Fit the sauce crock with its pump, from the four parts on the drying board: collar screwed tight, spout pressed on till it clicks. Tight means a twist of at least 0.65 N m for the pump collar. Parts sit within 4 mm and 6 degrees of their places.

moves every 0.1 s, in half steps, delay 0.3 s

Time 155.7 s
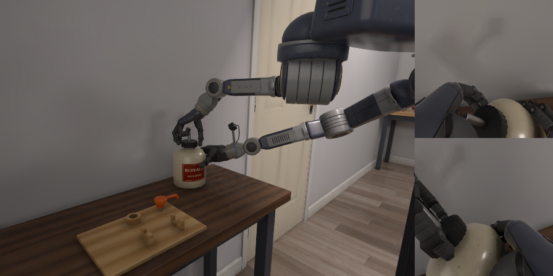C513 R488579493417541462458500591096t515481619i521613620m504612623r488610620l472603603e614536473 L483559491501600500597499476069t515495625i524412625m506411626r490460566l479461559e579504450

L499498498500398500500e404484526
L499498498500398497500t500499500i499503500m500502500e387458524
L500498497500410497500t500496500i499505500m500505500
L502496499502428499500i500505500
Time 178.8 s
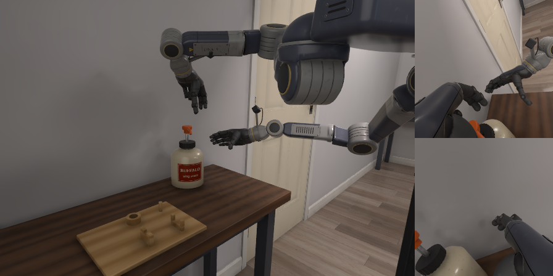C513 R511564503417541462458500591096t515463606i521630607m504630608r487631605l469625583e638550473 L493523472516599504476508403070t515496624i523411625m506411625r490460566l478461560e550471451

hold
R500498497
hold
hold
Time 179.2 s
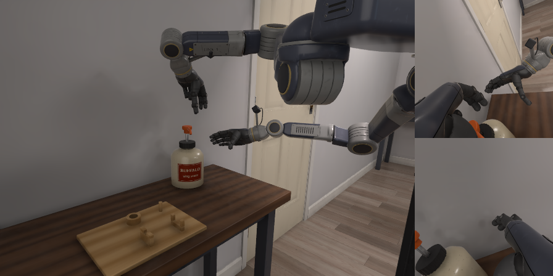C513 R511564503417541462458500591096t515463606i521630607m504630608r487631605l469625583e638550473 L493523472516599504476508403070t515496624i523411625m506411625r490460566l478461560e550471451

hold
hold
hold
hold
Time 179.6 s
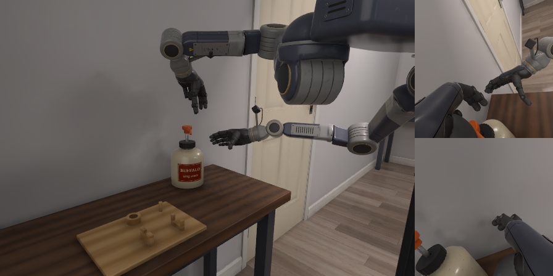C513 R511564503417541462458500591096t515463606i521630607m504630608r487631605l469625583e638549473 L493523472516599504476508403070t515496624i523411625m506411625r490460566l478461560e550471451

done
